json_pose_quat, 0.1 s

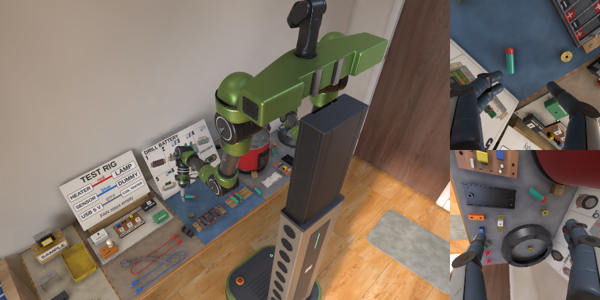R 396 -446 161, 24 -12 -96, 94 29 20, 126, tips 0 -75 146, 12 74 147, -12 74 147. L 475 245 99, 7 -1 -100, -73 68 -6, 71, tips 0 45 146, 12 -44 147, -12 -44 147. Base. Camera -542 760 1409, 59 -45 -67, -62 -78 -2
{"right": {"position": [0.396, -0.446, 0.161], "rotation": [0.133, 0.595, 0.792, 0.025], "gripper": 0.126, "thumb": [0.000, -0.075, 0.146], "index": [0.012, 0.074, 0.147], "middle": [-0.012, 0.074, 0.147]}, "left": {"position": [0.475, 0.245, 0.099], "rotation": [0.032, -0.402, 0.915, -0.020], "gripper": 0.071, "thumb": [0.000, 0.045, 0.146], "index": [0.012, -0.044, 0.147], "middle": [-0.012, -0.044, 0.147]}, "base": [0.000, 0.000, 0.000]}

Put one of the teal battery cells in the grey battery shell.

{"left": {"rotation": [0.031, -0.402, 0.915, -0.021], "gripper": 0.072}, "base": [0.027, -0.031, 0.025]}
